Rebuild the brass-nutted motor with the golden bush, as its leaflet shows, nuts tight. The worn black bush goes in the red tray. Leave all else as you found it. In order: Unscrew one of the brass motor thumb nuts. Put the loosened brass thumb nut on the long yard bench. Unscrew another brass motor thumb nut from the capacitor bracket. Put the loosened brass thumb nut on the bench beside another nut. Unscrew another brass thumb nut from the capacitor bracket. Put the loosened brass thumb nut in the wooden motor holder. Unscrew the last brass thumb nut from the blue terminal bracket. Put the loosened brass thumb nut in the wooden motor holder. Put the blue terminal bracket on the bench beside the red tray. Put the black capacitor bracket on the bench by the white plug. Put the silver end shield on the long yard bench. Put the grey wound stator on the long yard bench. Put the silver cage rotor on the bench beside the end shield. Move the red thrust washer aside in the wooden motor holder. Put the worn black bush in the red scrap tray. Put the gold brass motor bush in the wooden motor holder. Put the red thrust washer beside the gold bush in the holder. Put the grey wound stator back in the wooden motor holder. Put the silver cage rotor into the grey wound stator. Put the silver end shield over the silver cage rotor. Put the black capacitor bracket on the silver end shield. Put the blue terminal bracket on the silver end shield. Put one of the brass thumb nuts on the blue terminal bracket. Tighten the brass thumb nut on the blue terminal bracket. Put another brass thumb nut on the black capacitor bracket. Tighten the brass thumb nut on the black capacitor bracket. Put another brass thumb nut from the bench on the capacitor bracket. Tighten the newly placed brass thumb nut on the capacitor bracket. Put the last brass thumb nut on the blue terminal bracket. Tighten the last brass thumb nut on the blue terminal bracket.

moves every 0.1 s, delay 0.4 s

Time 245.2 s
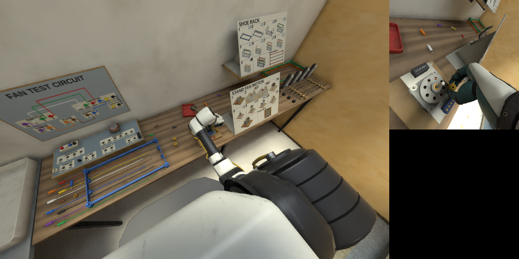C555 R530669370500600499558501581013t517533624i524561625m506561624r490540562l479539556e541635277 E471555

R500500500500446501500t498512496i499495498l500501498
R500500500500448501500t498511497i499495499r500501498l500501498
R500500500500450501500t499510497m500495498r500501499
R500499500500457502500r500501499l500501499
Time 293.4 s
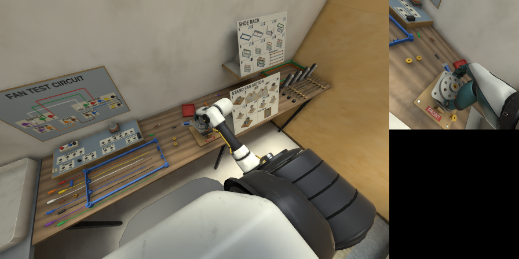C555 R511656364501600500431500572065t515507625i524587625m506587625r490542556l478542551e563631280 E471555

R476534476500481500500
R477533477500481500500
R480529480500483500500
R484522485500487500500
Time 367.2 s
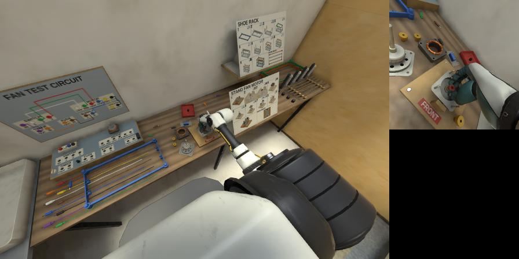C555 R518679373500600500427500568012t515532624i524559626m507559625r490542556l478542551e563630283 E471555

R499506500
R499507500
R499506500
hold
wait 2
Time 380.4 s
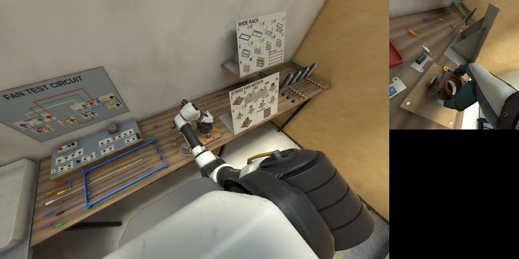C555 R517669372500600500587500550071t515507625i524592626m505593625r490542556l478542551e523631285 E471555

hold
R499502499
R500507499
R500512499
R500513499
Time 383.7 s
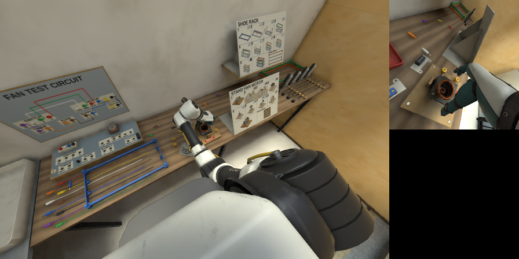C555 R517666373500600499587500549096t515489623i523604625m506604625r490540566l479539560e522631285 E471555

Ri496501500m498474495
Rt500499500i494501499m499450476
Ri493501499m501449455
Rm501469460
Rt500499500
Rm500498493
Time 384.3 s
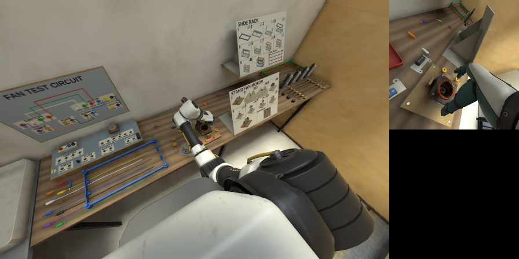C555 R517666373500600499587500549091t515489623i521604625m505586623r490540566l479539560e522631286 E471555

Rm500499495
R500500499t500506501i500495501
R500497499t500512501i500488501m500500497
R500493499t500515501i500488500
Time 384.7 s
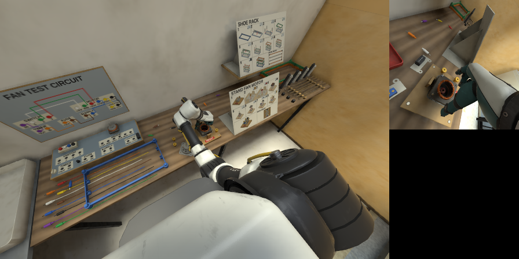C555 R517666373500600499587500549071t515488623i515604624m506544579r490540566l479539560e522631286 E471555

R499485500t500513500i500493499
R499477500500499500500t500513500i500492499
R498470498500496500500t500513500i500488500
R496468495500492500500t500513500i500488500
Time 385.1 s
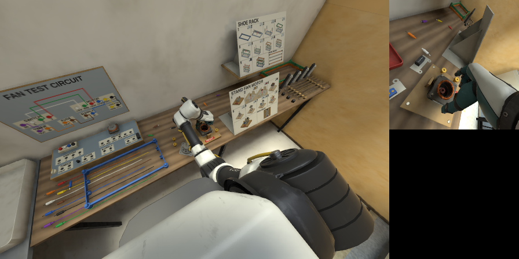C555 R517665372500600499587500549057t515496624i515594627m506543575r490540566l479539560e522631286 E471555

R493474492500484500500t500511500i500488500
R490482490500478500500t500509500i500488500
R489491488500474500500t500508500i500488500
R489496488500473500500t500509500i500495500
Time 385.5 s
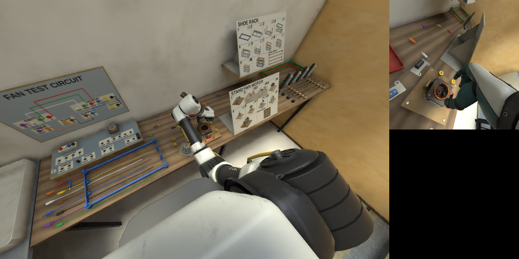C555 R517655372500600500585500552035t515513624i515581625m506544574r490540566l479539560e521630287 E471555

R489499488500473500500t500503500i500495500
R488499488500473500500t500503500
R488499487500473500500t500504499i500493499
R489500487500473500500t501517495i502483494m500500497r500500498l500501498
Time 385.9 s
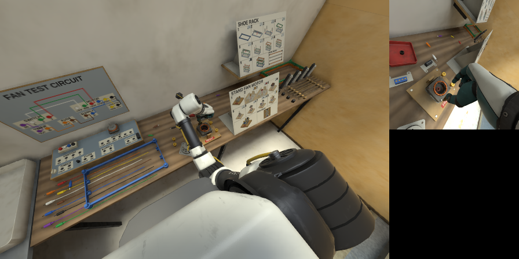C555 R513648369500600500566500575016t515524624i515567626m506543574r490540566l479539560e521632282 E471555

R489500488500473500500t500501500i500501500m501500500r500500501l500501500
R489500488500473501500m500500501r500500501
R488499488500473501500l500500501
R489499488500473500500i499503501
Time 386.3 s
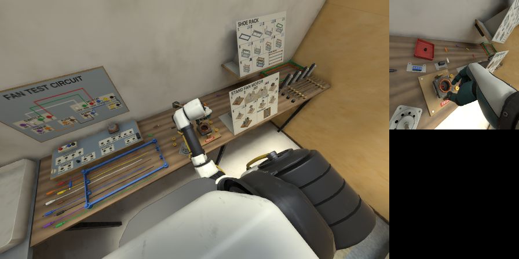C555 R508648363501600500529500596003t515533623i516559624m506543574r490540565l479539559e523635272 E471555

R489499488500473500500
R489500488500473500500
R488500488500473501500
R488500488500473501500
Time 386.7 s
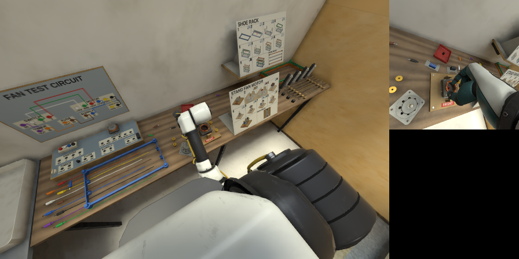C555 R505647359501600500497500600009t515530624i516564625m506544575r490540566l479540560e526636268 E471555

R489500488500474501500
R489500488500473500500
R489499488500473500500
R488499488499473500500
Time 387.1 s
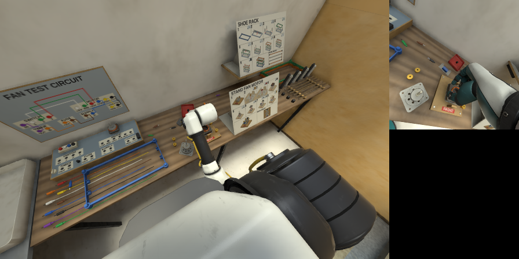C555 R500647355501600500461500592010t515529624i515564626m506544575r490540566l479540560e531637267 E471555

R488499488499474501500
R488500488500474501500
R489502488500473500500
R489506489499474500500
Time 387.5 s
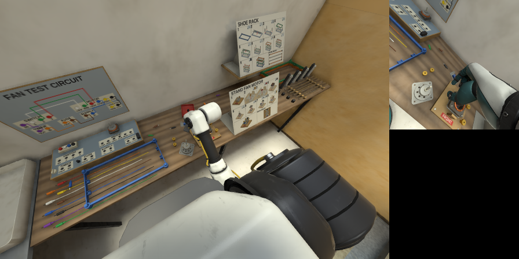C555 R496646350501600501430500571010t515529624i515564626m506544575r490540566l479540560e537637269 E471555

R490514490499476500500
R492522491500481501500
R495527494500488501500
R497527497
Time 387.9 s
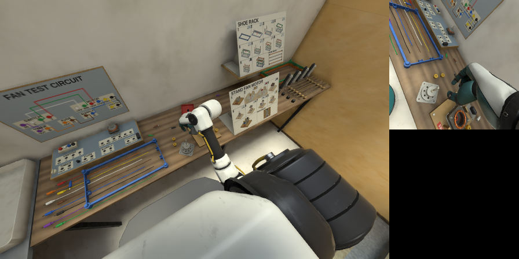C555 R492646345501600501409500541010t515529624i515564626m506544575r490540566l479540560e541636273 E471555

R498521499
R499514499500500500500
hold
R499503500
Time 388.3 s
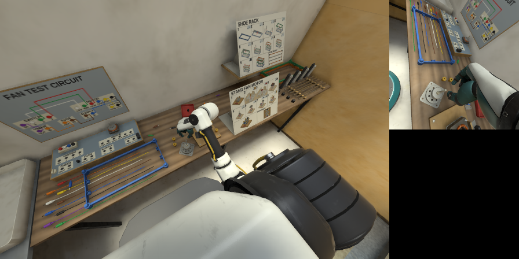C555 R489655343500600501402500519010t515529624i515564626m506544575r490540566l479540560e543636274 E471555

R499501500
hold
hold
hold
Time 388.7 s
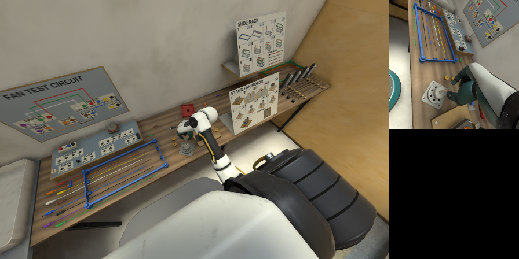C555 R489659342500600501402500518010t515529624i515564626m506544575r490540566l479540560e543637272 E471555

hold
R499505499
R499510499499500499500
R500516499
R500518500
R500516500
R499512499
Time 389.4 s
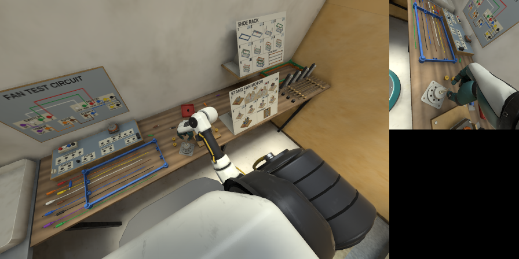C555 R489660343500600501402500519010t515529624i515564626m506544575r490540566l479540560e543637272 E471555

R499507499
hold
hold
hold
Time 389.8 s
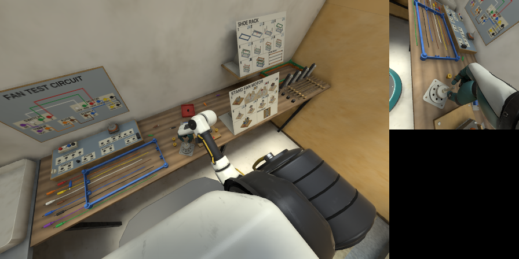C555 R489666343501600500402501518010t515529624i515564626m506544575r490540566l479540560e543637270 E471555

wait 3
Rt500505500i501494500
hold
Rt500505500i501494500
Rt500504500i501494500
Rt500504500i501494500
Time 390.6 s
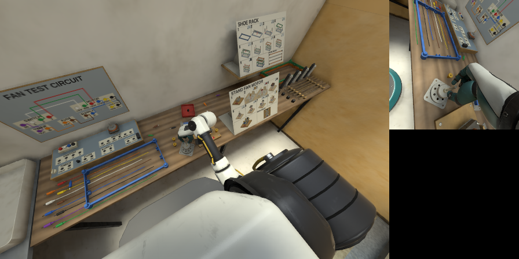C555 R489667342501600500402501519009t515529624i515564626m506544575r490540566l479540560e543637270 E471555

Rt500504500i501494500
Rt500503499i500496498m500500499
Rt501508497i501491496m500500497r500500498l500500498
Rt501514495i502486494r500500497
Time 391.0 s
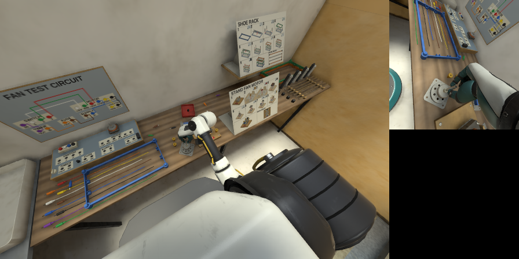C555 R489667342501600500402501519000t515535624i516556626m506544575r490540566l479540560e543637270 E471555

Rm500500497l501500497
Rt501514495i502486495m500500497r500500497
Rm500500497r500500497l501501498
R499498500m500500497l501500498
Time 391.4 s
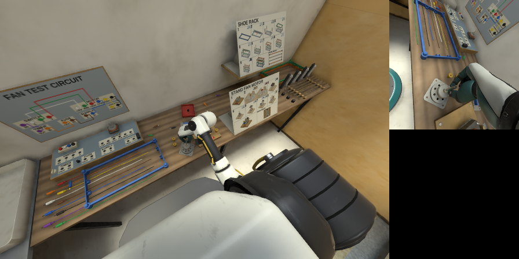C555 R489667342501600500402501519000t515536624i516554625m506544573r490540565l478540559e543637270 E471555

R499495500m500500497r500500497l500500498
R499490500
R499488499i503486494m500500497r500501497l500500498
R501482501
R503477503m500500497r500501498l500501498
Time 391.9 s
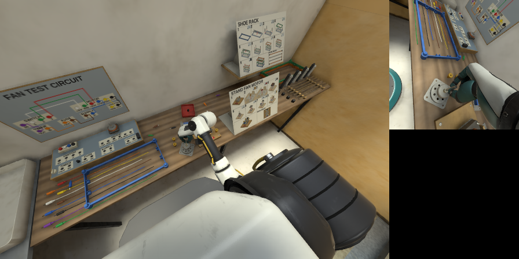C555 R489667342501600500402501519000t515537624i516554626m506544568r490540561l479540555e542637270 E471555

R509472510
R517471520500501500500
R526472529500502500500t502514495m500501499r499501499l500501499
R532476534500502500500
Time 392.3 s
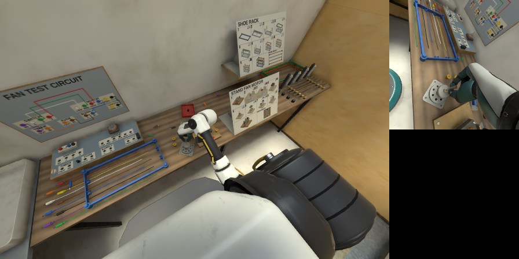C555 R489663343501600500402501518000t515537624i518554626m506544565r490541558l479540553e543637271 E471555

R533479535500502500500
R533479535500502500500t503514495r500501499
R533482535500503500500
R534486536
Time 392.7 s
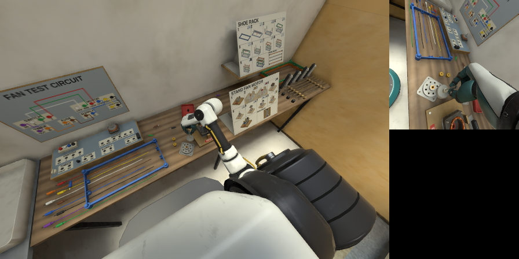C555 R496651350501600500402501520000t515537624i518554626m506544563r490541557l478541552e553633282 E471555

R528500530500502501500
R518520519
R508532508
R502530502
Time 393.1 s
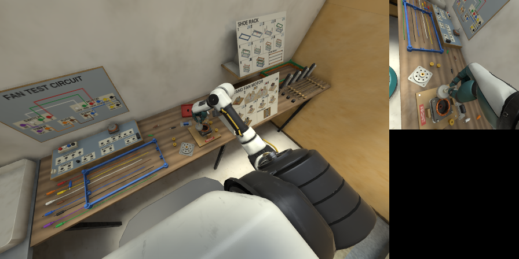C555 R509643364501600500403501523000t515537624i518554626m506545563r490542556l478542551e570621296 E471555

R500521500
R499516499
R499511499
hold
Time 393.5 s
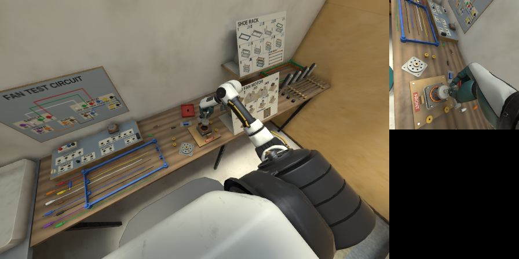C555 R518650373500600499403500524000t515537624i518554626m506545563r490543556l478542551e574618299 E471555

R499501499
hold
hold
hold
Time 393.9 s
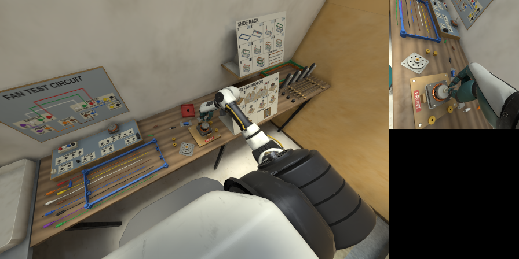C555 R518656373500600499403500524000t516537624i518554626m506545563r490543556l478542551e572619298 E471555

Rt504514495
hold
hold
hold
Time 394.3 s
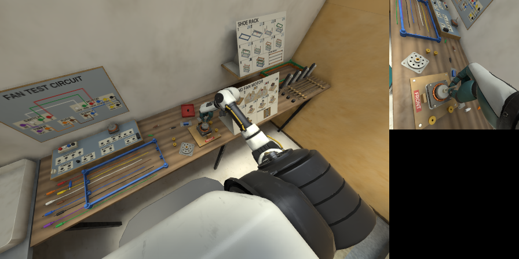C555 R518656373500600500403500524000t516537624i518554626m506545563r490543556l478542551e572619297 E471555

R499501500500500501500
R498503500501500502500
R499505500
R499508499
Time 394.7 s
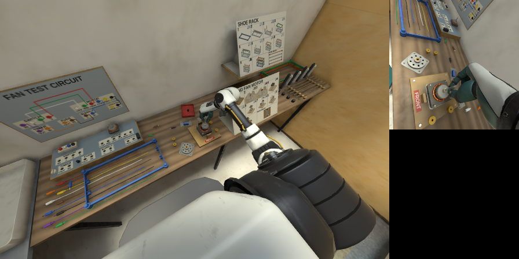C555 R518656373500600500403500524000t517537624i518554626m506545563r490543556l478542551e572619297 E471555

R499508499
R499507499
R500504499
hold
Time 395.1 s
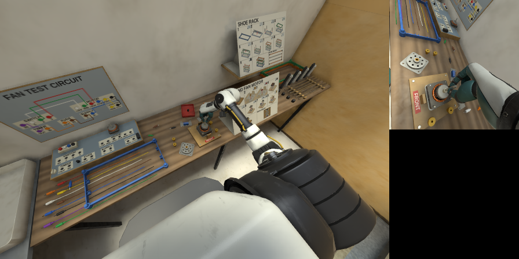C555 R517657373498600500403498524000t517537624i518554626m506545563r490543556l478542551e572620297 E471555

hold
hold
hold
hold
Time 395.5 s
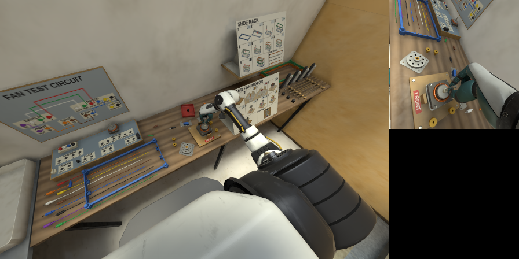C555 R517660373498600500403498524000t517537624i518554626m506545563r490543556l478542551e572620296 E471555

hold
hold
hold
R499500500t501514495
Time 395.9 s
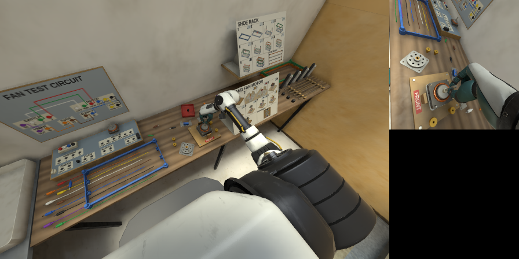C555 R517660373498600501403498524000t517537624i518554626m506545563r490543556l478542551e572620296 E471555

R499501500
R498503500
R499505499
R499505499
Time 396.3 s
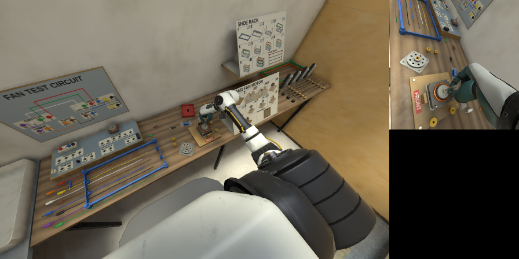C555 R517660373498600501403498524000t517537624i518554626m506545563r490543556l478542551e572620296 E471555

R499505499
hold
hold
hold
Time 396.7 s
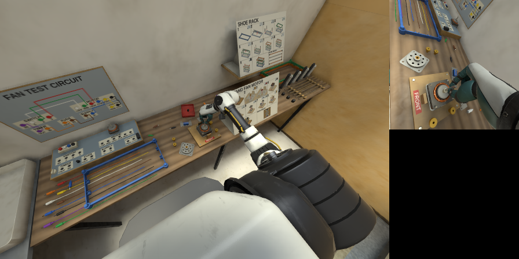C555 R517661373498600501403498524000t517537624i518554626m506545563r490543556l478542551e571621296 E471555

R500503499
R500506499
R499507499
R499505500
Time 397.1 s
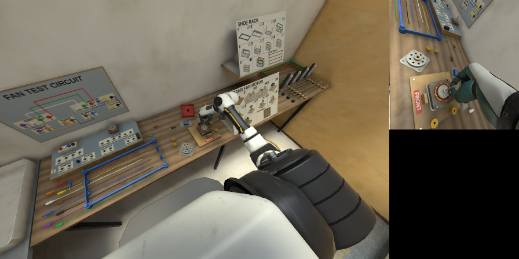C555 R517662373498600500403498524000t517537624i518554626m506545563r490543556l478542551e570621296 E471555

R499503500
hold
hold
hold
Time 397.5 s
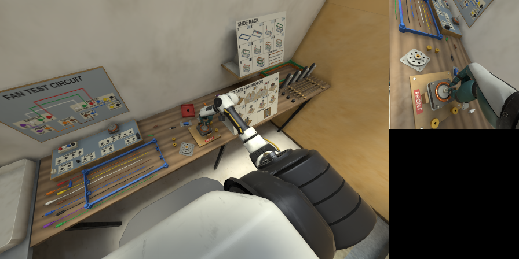C555 R517664373498600500403498524000t517537624i518554626m506545563r490543556l478542551e570622295 E471555

R500501499t501510497i500489496
Rt500504499i500496499
Rt500499500i500501500
Rt500497500i501503500
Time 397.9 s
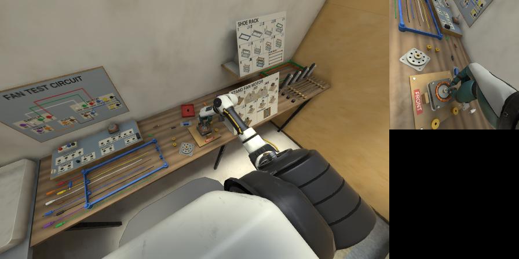C555 R517665373498600501403498524000t517537624i518554626m506545563r490543556l478542551e569622295 E471555

Rt500495500i500505500
Rt499487500i499515499m500499505r500500503l501498502
Ri498512500m500499504r500499504l501498503
Rt499494500m500499508r500498507l501498506
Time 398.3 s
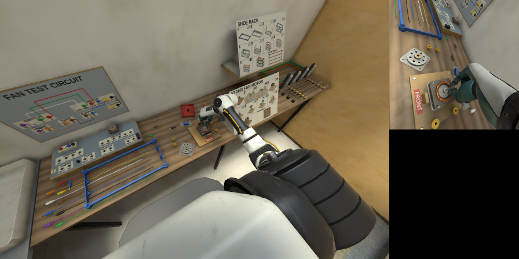C555 R517665373498600501403498524000t516536624i517555626m506545563r490543556l478542551e570622295 E471555

Rm500500506r500499504l500499505
Ri499500500m500500506r500500504
R499500500m500500502r500500502l500500502
R499496500m500500502r500500502
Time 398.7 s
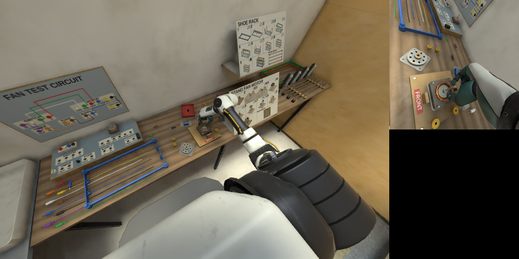C555 R517665373498600501403498524016t516525624i517567625m506544566r490542558l479540553e570622295 E471555

R499492499r500500502l501500502
R499485499
R499481499500500499500r500499501
R499481500499500498500
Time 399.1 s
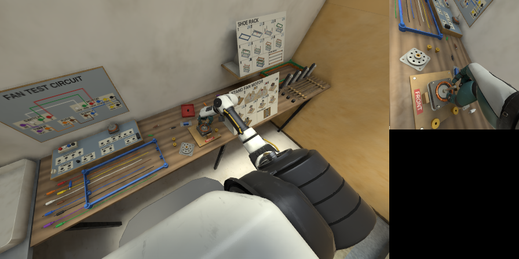C555 R517665373498600500403498524017t515524624i515569626m506543573r490541564l478539558e570622295 E471555

R499486500
R499492500
hold
hold
